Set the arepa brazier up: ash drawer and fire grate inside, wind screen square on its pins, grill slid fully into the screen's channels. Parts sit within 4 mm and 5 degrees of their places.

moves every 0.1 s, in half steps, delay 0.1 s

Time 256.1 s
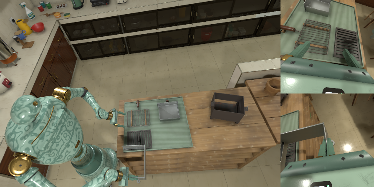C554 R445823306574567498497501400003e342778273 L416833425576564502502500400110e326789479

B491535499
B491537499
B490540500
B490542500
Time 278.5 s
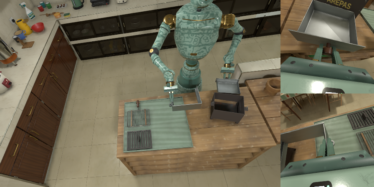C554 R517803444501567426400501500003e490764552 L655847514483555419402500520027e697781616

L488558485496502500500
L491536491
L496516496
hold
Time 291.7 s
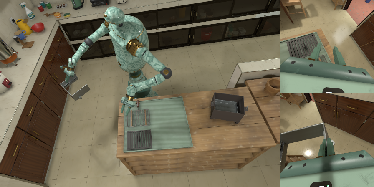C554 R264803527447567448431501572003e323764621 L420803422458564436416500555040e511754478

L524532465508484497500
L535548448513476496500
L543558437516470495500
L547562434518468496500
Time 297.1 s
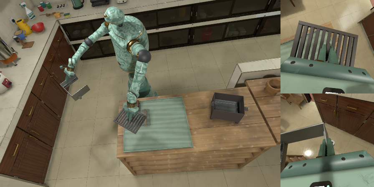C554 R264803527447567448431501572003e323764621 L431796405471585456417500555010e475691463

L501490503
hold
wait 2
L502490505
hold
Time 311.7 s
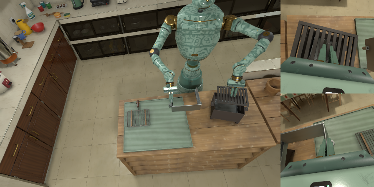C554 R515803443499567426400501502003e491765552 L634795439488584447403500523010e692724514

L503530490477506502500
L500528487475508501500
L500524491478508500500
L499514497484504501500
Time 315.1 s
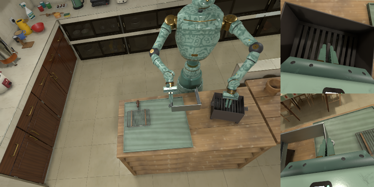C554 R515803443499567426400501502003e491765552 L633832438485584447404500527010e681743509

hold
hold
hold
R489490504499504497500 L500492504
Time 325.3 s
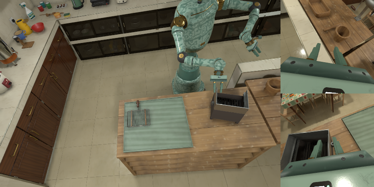C554 R604785445491565425401501512035e549761525 L728803553562564455441500420045e723738637

R492446480497468501500
R492456485497474501500
R495468488498482499500
R497480492500490500500
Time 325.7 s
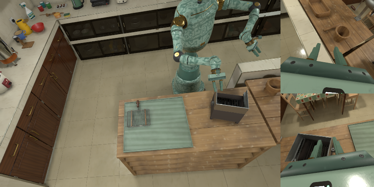C554 R602775441507564423400500491035e540756522 L728803553562564455441500420045e723738637

hold
hold
hold
hold
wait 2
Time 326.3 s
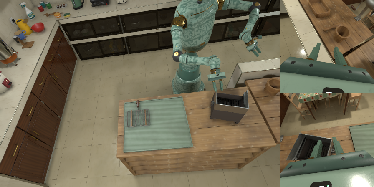C554 R602773440509564424401500488035e539754522 L728804553562564455441500420045e723738637

R500500500
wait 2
R499500502
hold
L497500501
L490500497500502500500
L476502490499506502500e496520498
L462502483499510502500e496532500
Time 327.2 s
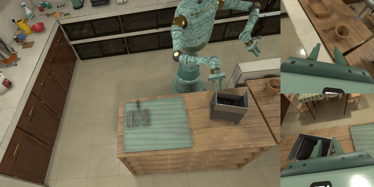C554 R602773440509564424401500488035e539754522 L727804553561564454440500420045e723738637

L450502479499514502500e492542498
L439502478498516504500e489552499
L435498478496514504500e486562502
L438494480494514504500e481570506
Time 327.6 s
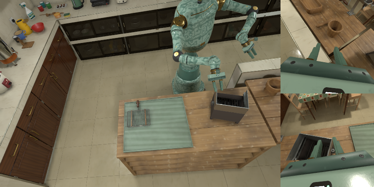C554 R602773440509564424401500488035e539754522 L715804548554566448432498427045e722747637

L446490486495512502500e478574513
L460488495495508502500e472578520
L475486505493504501500e468580529
L495486515495498502500e464578536
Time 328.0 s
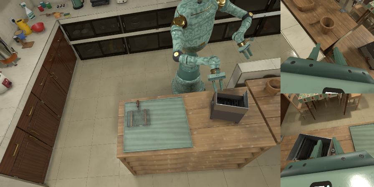C554 R602773440509564424401500488035e539754522 L705802546549565442427494432045e717762639

L513488527496492498500e462574539
L528494539499490497500e462566544
L537500546502488496500e461558546
L544502551503484495500e461550546
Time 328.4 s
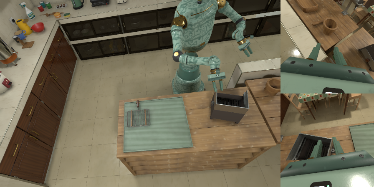C554 R602773440509564424401500488035e539754522 L709801553552564444431493428045e709778648

L545504554504484496500e466540541
L539504551506486496500e471532535
L532504543506488496500e477524529
L522504531504492496500e484514519
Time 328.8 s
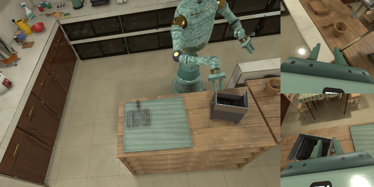C554 R602773440509564424401500488035e539754522 L718802564559565452438498421045e702787657

L512502517e492508512
L504500506501498498500e496504503
L499500502500498500500
R500498500
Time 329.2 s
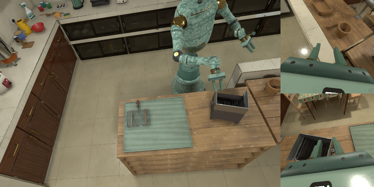C554 R602773440509564424401500488035e539754522 L720803567562564455441500420045e700789660

L500500500
B500499499
B500496494
B501492487
B502486479
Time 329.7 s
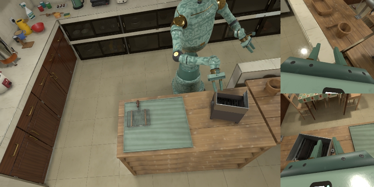C554 R601773440508564424401500489035e538754522 L719803566561564454440500420045e699789658

B502481471
B502476464
B502472457
B503467450
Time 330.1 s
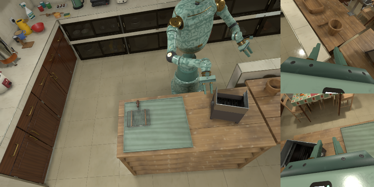C554 R579773435502564423400500497035e523754522 L707803551557564450434500425045e695789645

B503463444
B503459438
B502456433
B502453428
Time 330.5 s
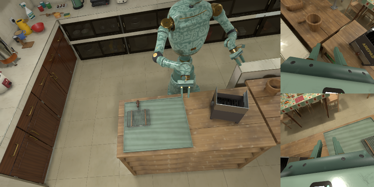C554 R533773431490564424401500514035e492754527 L679803524548564441423500437045e682789619

B503450425
B503448421
B503446419
B502445417
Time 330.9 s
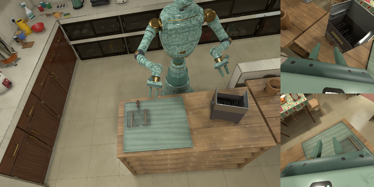C554 R471773438473564428406500535035e453754540 L634803497534564432410500456045e658789588

B502445417
B502445417
B503445417
B503445417
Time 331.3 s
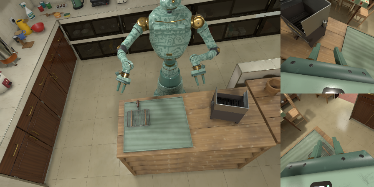C554 R406773463456564437418500557035e413754566 L578803479516564425402500479045e625789561

B503448420
B502449422
B502450425
B503453430
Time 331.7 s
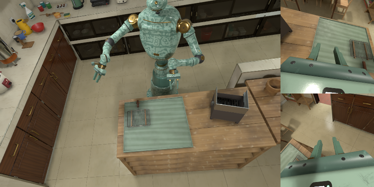C554 R350774501442564450434500575035e382754599 L521803474498565424400500503045e586789544

B503457434
B502460439
B502464445
B503469452
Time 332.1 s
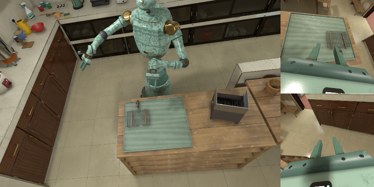C554 R312774542433564462451500587035e363754632 L474803482482565426403500523045e552789537

B503473458
B502478466
B501482474
B501487482
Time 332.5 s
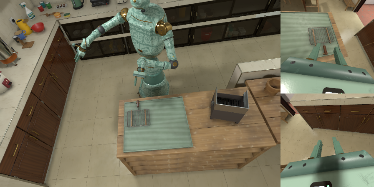C554 R292774572429564471462500593035e355754654 L445803491473564428407500536045e530789535

B501492488
hold
hold
hold
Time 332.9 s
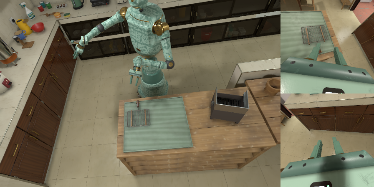C554 R287773582428564474466500594035e353754661 L437803495470564430408500539045e523789536

L502498501
hold
hold
hold
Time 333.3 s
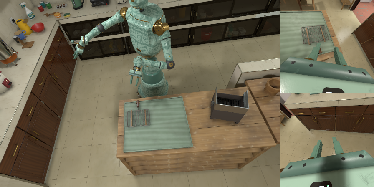C554 R287773581428564474466500594035e353754661 L438803495470564430408500539045e523789536

hold
hold
hold
L501516494500494500500
